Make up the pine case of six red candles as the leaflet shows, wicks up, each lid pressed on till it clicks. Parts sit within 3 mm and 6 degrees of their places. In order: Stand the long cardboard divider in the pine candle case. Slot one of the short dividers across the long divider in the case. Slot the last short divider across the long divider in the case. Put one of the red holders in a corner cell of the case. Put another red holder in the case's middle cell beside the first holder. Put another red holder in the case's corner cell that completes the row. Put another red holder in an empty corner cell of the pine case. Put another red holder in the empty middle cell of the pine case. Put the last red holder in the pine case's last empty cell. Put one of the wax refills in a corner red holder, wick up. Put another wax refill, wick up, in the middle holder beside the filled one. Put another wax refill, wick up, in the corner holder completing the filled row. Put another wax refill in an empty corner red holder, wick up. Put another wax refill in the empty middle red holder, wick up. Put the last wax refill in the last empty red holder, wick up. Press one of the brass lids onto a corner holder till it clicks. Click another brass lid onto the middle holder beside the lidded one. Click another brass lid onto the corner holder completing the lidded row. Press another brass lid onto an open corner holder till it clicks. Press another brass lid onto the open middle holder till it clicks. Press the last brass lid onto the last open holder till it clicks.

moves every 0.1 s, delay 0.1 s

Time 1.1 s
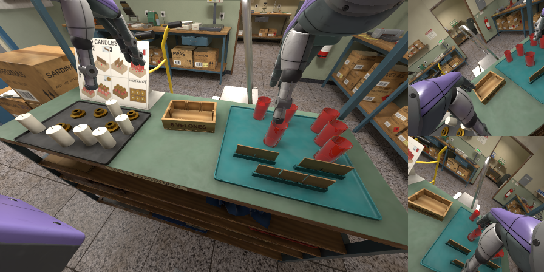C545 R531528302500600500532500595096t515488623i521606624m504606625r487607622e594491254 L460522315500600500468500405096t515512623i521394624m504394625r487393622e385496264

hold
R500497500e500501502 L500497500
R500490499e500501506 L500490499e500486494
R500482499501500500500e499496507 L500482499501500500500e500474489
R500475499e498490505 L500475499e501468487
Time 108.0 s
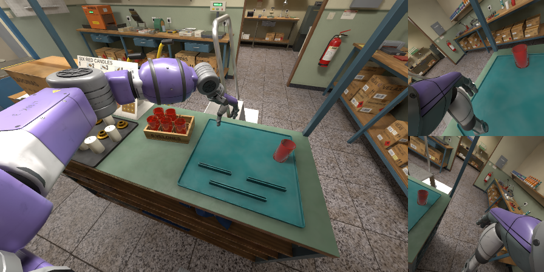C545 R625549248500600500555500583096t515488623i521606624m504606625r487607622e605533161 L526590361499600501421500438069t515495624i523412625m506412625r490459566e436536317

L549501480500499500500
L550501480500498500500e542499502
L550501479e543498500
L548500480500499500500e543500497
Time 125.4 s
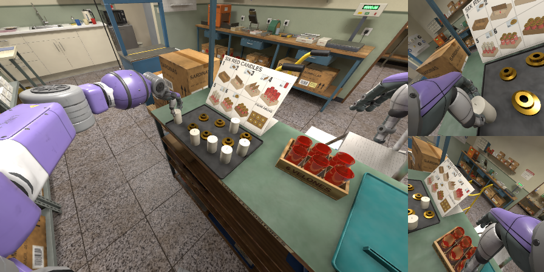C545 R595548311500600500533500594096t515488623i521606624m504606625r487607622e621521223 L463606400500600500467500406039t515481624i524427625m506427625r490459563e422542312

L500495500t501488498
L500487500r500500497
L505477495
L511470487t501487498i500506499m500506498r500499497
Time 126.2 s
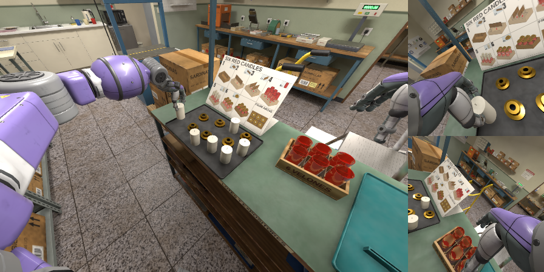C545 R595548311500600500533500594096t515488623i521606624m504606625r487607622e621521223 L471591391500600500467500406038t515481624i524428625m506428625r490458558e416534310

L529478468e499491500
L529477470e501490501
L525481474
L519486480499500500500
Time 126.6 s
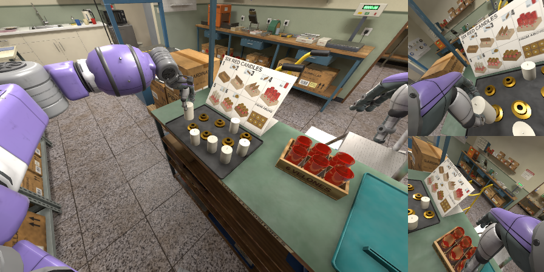C545 R595549311500600500533500594096t515488623i521606624m504606625r487607622e621521223 L484581378500600501467501405038t515481624i524428625m506428625r490458556e415530309

L512490488
L505496495
L501499499
hold
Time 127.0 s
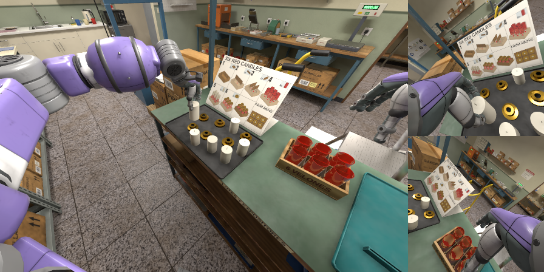C545 R595548311500600500533500595096t515488623i521606624m504606625r487607622e621521223 L489576372500600500468500405038t515481624i524428625m506428625r490458556e416528310

hold
hold
B500499499
B499497492
B497492480
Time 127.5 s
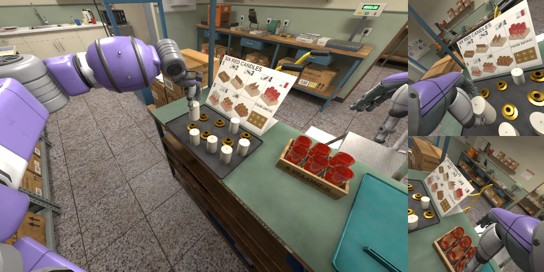C545 R595548311500600500533500594096t515488623i521606624m504606625r487607622e621521223 L489576372500600500467500405038t515481624i524428625m506428625r490458556e416528309

B495485465
B493479451
B492476441
B490473433
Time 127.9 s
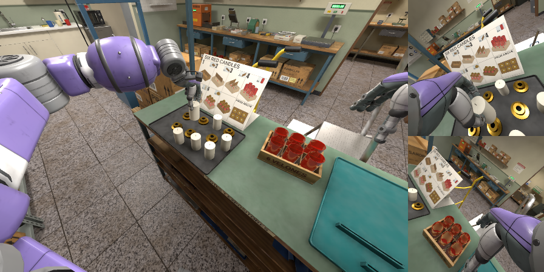C545 R595548311500600500533500594096t515488623i521606624m504606625r487607622e620521223 L489576372500600500467500405038t515481624i524428625m506428625r490458556e416528310

B489471428
B489471428
B490472431
B491474436
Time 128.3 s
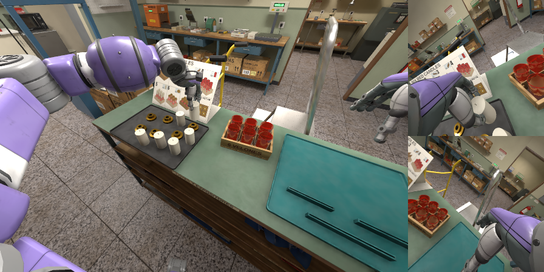C545 R595548311500600500533500594096t515488623i521606624m504606625r487607622e619521227 L489576372500600500467500405038t515481624i524428625m506428625r490458556e412528309

B492477443
B493481455
B495486467
B497493481
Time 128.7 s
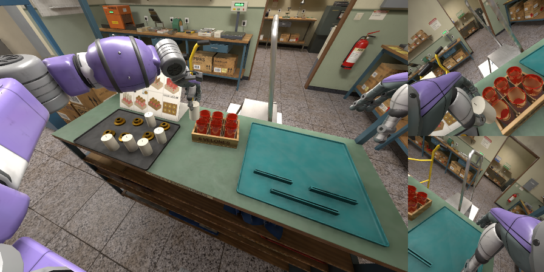C545 R594548311500600500533500595096t515488623i521606624m504606625r487607622e619521225 L489576372500600500468500405038t515481624i524428625m506428625r490458556e414528309

hold
hold
hold
hold
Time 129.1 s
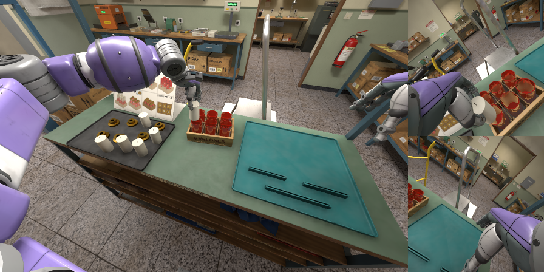C545 R595548311500600500533500595096t515488623i521606624m504606625r487607622e621521223 L489576372500600500468500405038t515481624i524428625m506428625r490458556e416528310

hold
hold
hold
hold
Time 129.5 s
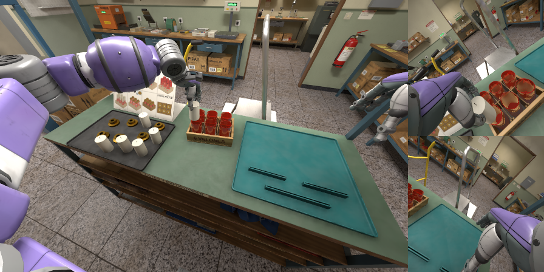C545 R595548311500600500533500595096t515488623i521606624m504606625r487607622e621521223 L489576372500600500467500405038t515481624i524428625m506428625r490458556e416528310

hold
hold
L503505499500500499500
L506509498501500498500
L505509498
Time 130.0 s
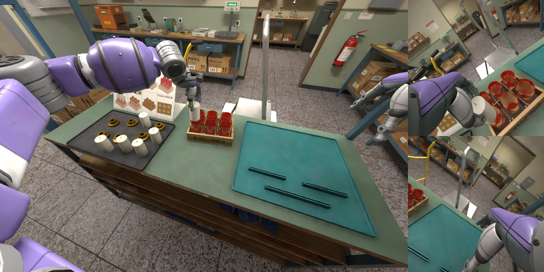C545 R595548311500600500533500594096t515488623i521606624m504606625r487607622e621521223 L490578371501600500467500405038t515481624i524428625m506428625r490458556e416528310

L502506499
L500507500
L500511500
L500517500
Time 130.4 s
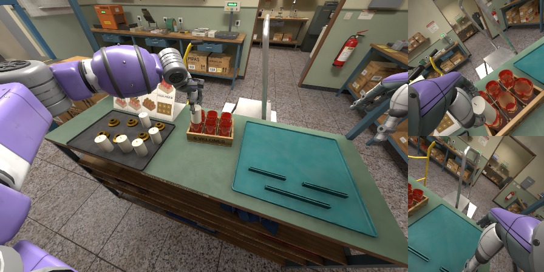C545 R595548311500600500533500594096t515488623i521606624m504606625r487607622e621521223 L491581371502600501467501405038t515481624i524428625m506428625r490458556e416530310

L500521500
L500522500
L500522500
L500517500
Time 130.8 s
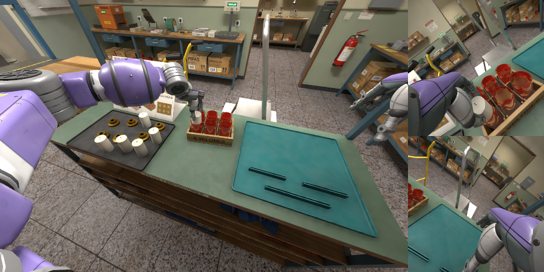C545 R595548311500600500533500594096t515488623i521606624m504606625r487607622e621521223 L491590371502600501467501405038t515481624i524428625m506428625r490458556e417534310

L500510500
L500505500
L500503500
hold
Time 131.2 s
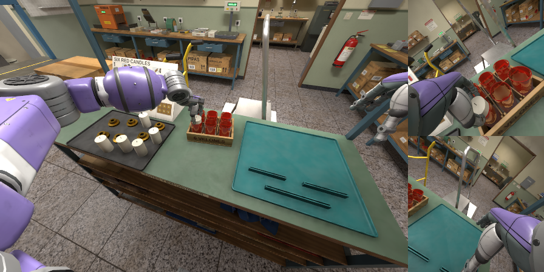C545 R595548311500600500533500594096t515488623i521606624m504606625r487607622e621521223 L491595371502600501467501405038t515481624i524428625m506428625r490458556e417536310

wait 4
L499499500
hold
hold
hold
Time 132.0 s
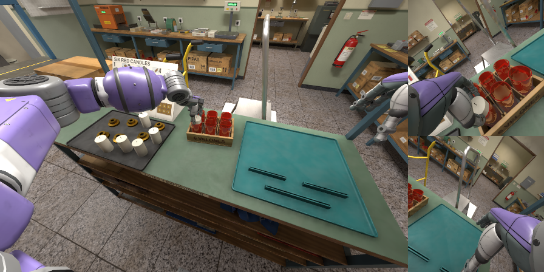C545 R595548311500600500533500594096t515488623i521606624m504606625r487607622e621521223 L491595371502600501467501405038t515481624i524428625m506428625r490458556e417537310

Lt500493499i499503499m500503499
Lt500499500i500501500m500501500
Lt500501500i500499500m500499500
Lt500502500i500498500m500498500
Lt500502500i500497500m500498500
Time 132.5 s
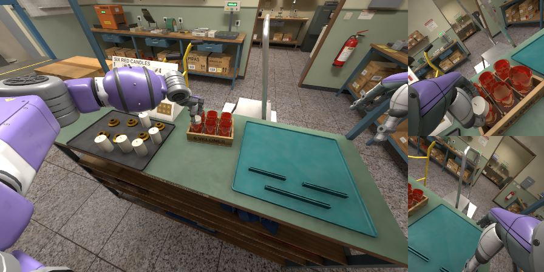C545 R595548311500600500533500594096t515488623i521606624m504606625r487607622e621521223 L491595371502600501467501405041t515483624i524427625m506427625r490458556e417537310

Lt500503500i500497500m500497500
Lt500507500i500491500m500492500r500501504
Lm500492500r500501505
Lt500504500r500501506
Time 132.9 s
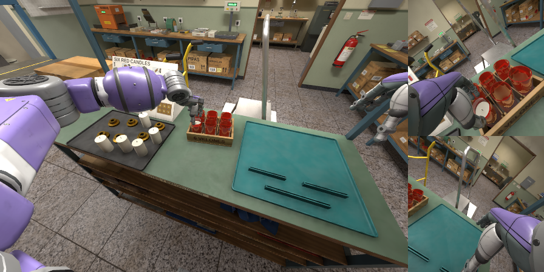C545 R595548311500600500533500594096t515488623i521606624m504606625r487607622e621521223 L491595371502600501467501405048t515486624i524423625m506423625r490458557e417537310

Lr500501506
Lr500501505
hold
L500495500
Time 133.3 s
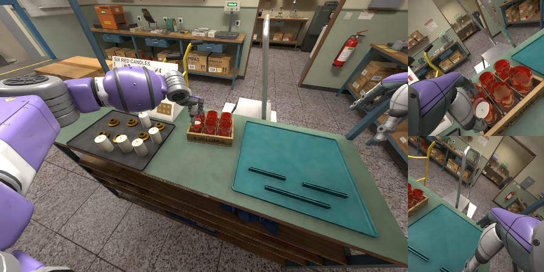C545 R595548311500600500533500594096t515488623i521606624m504606625r487607622e621521223 L491595371502600501467501405058t515490624i524417625m506417625r490459564e417537310

L500485500e499490500
L493478499
L481476497
L469486494
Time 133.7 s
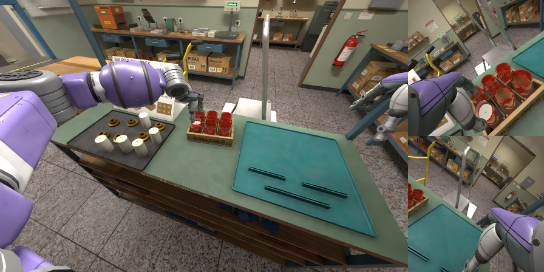C545 R595549311500600500533500594096t515488623i521606624m504606625r487607622e621521223 L490589371502600501467502405058t515490624i524417625m506417625r490460566e415534309

L459499492
L453510491499500501500
L452513492
L452514491
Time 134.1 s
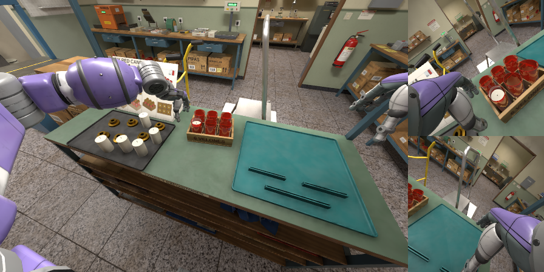C545 R595549311500600500533500595096t515488623i521606624m504606625r487607622e621521223 L474588368501600501468501405058t515490624i524417625m506417625r490460566e403533301

L452513491
L453513491
L457513493
L467512494499500501500
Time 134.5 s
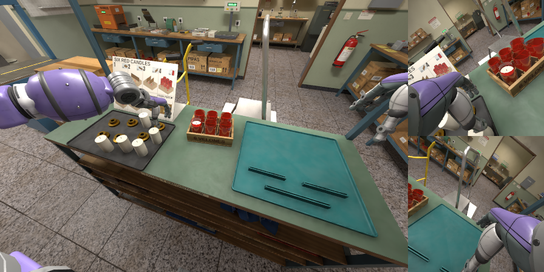C545 R595549311500600500533500595096t515488623i521606624m504606625r487607622e621521223 L453594364501600500467501405058t515490624i524417625m506417625r490460566e391533289

L479512496
L489510498
L495505500
L498502500
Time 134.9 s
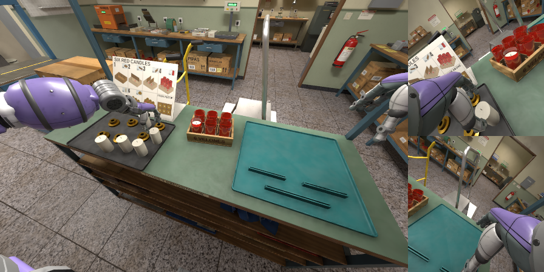C545 R595549311500600500533500594096t515488623i521606624m504606625r487607622e621521223 L442598362500600500467500405058t515490624i524417625m506417625r490460566e387533283

hold
hold
hold
L501506500
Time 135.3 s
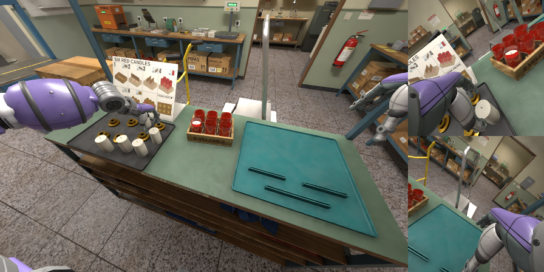C545 R595549311500600500533500594096t515488623i521606624m504606625r487607622e621521223 L442599362500600500467500405058t515490624i524417625m506417625r490460566e387533283

L501513500501499500500
L500515500
L500513500
L499509500
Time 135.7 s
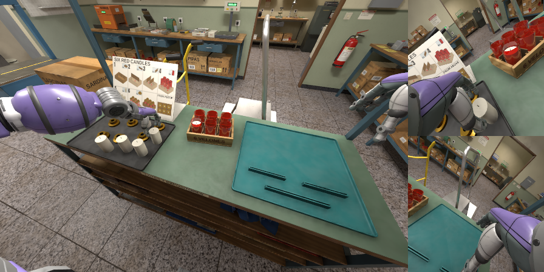C545 R595549311500600500533500595096t515488623i521606624m504606625r487607622e621521223 L442605362500600500468500405058t515490624i524417625m506417625r490460566e388534284

L500505500
L500502500
L500501500
hold
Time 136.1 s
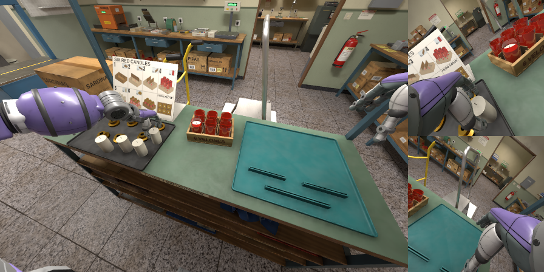C545 R595549311500600500533500595096t515488623i521606624m504606625r487607622e621521223 L442606362500600500468500405058t515490624i524417625m506417625r490460566e388535284

hold
Lt500497500i500503500m500503500
Lt500494500i500505500m500505500
Li500505500
Lt500495500i500505500m500505500
Lt500496500i500505500m500505500
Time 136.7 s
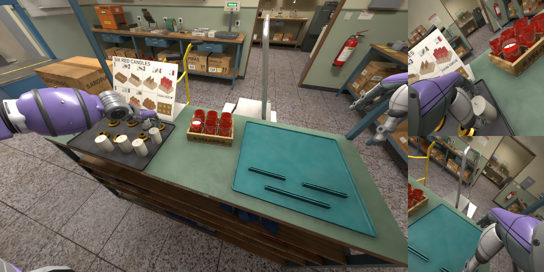C545 R595549311500600500533500594096t515488623i521606624m504606625r487607622e621521223 L442606362500600500468500405049t515485624i524422625m506421625r490460566e388535284

Lt500496500i500505500m500505500
Lt500496500i500505500m500505500
Lt500501500i500505500m500505500
Lt501500500i500501500m501500500
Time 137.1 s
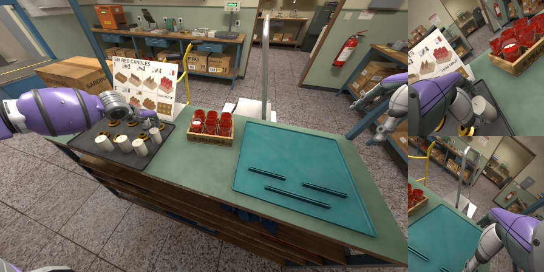C545 R595549311500600500533500594096t515488623i521606624m504606625r487607622e621521223 L442606362500600500468500405041t515482624i524426626m506427625r490460566e388535284

Lt501494499i499502499m500501499
Lt501487498i499503499m500502499r500500497
Lt501485498i499505499m500506498
Lt500487498i499506499
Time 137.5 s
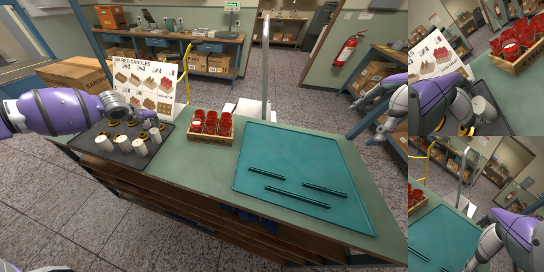C545 R595549311500600500533500594096t515488623i521606624m504606625r487607622e621521223 L442606362500600500468500405039t515481624i524427625m506427625r490460564e388535284

Li499508499m500507498r500500497
L500498500
L501490500r500500497
L504480500r500500497
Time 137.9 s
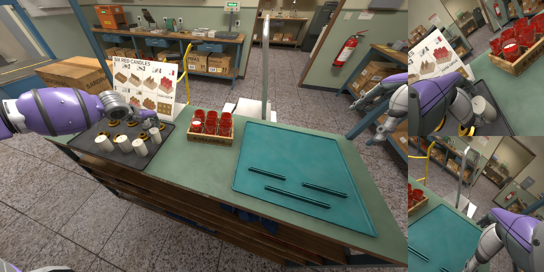C545 R595549311500600500533500594096t515488623i521606624m504606625r487607622e621521223 L442605362500600500468500405038t515481624i524427625m506428625r490460561e388535284

L515471501
L527466503r500499497e507493511
L538468503e513492519
L545471504
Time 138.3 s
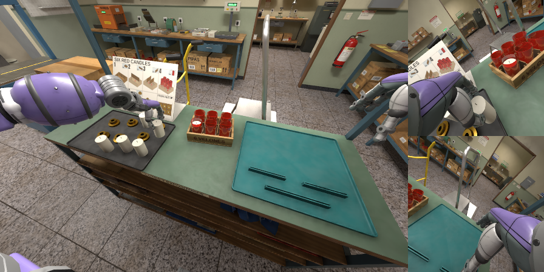C545 R595549311500600500533500594096t515488623i521606624m504606625r487607622e621521223 L450593363500600501468501405038t515481624i524427625m506428625r490459557e389533286

L548473504t501487498r499499499
L548473505500501500500
L549477505
L551482505
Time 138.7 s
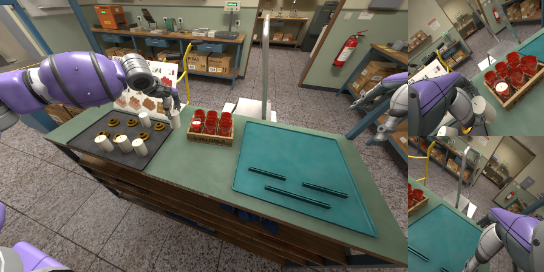C545 R595548311500600500533500594096t515488623i521606624m504606625r487607622e621521223 L471581365500600500468500405038t515481624i524427625m506428625r489458556e398530297

L553488504e538494528
L554492504e541494526
L552496505e542497523
L546500504e539499518
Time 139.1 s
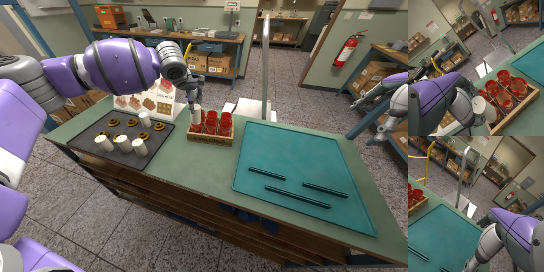C545 R595548311500600500533500594096t515488623i521606624m504606625r487607622e621521223 L496576367500600500468500405038t515481624i524427625m506428625r489458556e419528312

L533504503
L521505502
L510505501
L504502500
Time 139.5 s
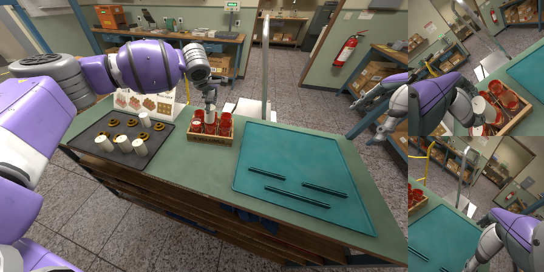C545 R595549311500600500533500594096t515488623i521606624m504606625r487607622e621521223 L507578368500600500468500405038t515481624i524427625m506428625r489458556e428529315

L501500500
hold
hold
L500503501500500499500
L501507501499500498500
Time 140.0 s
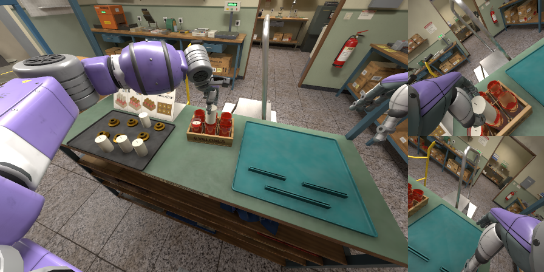C545 R595549311500600500533500595096t515488623i521606624m504606625r487607622e621521223 L507579368500600500468500405038t515481624i524427625m506428625r489458556e429529315

L500510501
L500512500
L500517500
L500521500
